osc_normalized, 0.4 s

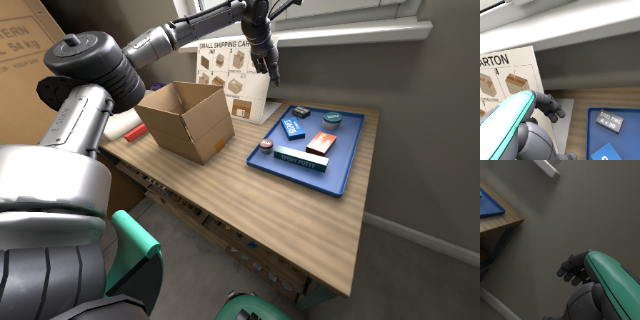R 586 -271 131, 26 4 -96, 95 16 26, 61, tips 15 9 124, 21 85 125, 4 85 126, -12 85 122, -27 87 109. L 728 291 169, 6 -24 -97, -86 -50 8, 54, tips 15 -12 124, 24 -81 125, 6 -82 126, -10 -40 66, -22 -39 59. Base. Head 34 31. Camera 203 51 374, 53 49 -70, 54 -82 -17

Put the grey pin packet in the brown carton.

[0.000, 0.000, 0.000, 0.000, 0.000, 0.000, -0.27, 0.000, 0.000, 0.000, 0.000, 0.000, 0.000, 0.000, 0.000, 0.000, 0.000, 0.000, 0.000, 0.000, 0.000, 0.000, 0.306, -0.329, -0.262, -0.060, -0.117, 0.662, -0.13, 0.000, 0.000, 0.000, 0.000, 0.000, 0.000, 0.000, 0.000, 0.000, 0.000, 0.000, 0.000, 0.000, 0.000, 0.000, 0.000, 0.000, 0.000, 0.000, 0.000]
